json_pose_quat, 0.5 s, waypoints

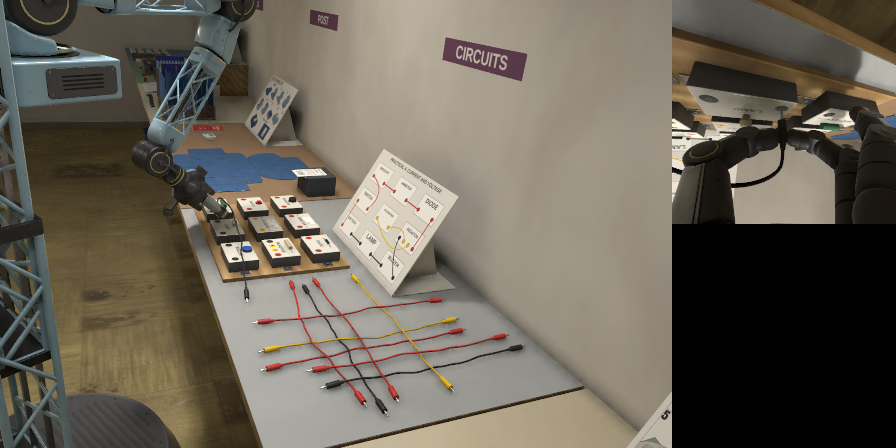R 532 20 78, 73 -6 -68, 15 99 6, 6, tips 0 -18 156, 30 94 176, 0 12 160, -30 94 177. Base. Camera -431 -1201 712, 72 58 -39, 65 -75 8
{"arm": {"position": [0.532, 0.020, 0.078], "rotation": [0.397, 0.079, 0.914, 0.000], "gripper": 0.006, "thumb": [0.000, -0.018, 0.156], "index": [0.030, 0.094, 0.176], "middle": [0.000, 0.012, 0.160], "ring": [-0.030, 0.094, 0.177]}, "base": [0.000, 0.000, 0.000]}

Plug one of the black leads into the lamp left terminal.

{"arm": {"position": [0.531, 0.021, 0.069], "gripper": 0.000, "thumb": [0.000, -0.011, 0.153], "index": [0.030, 0.093, 0.176], "middle": [0.000, 0.002, 0.155]}}
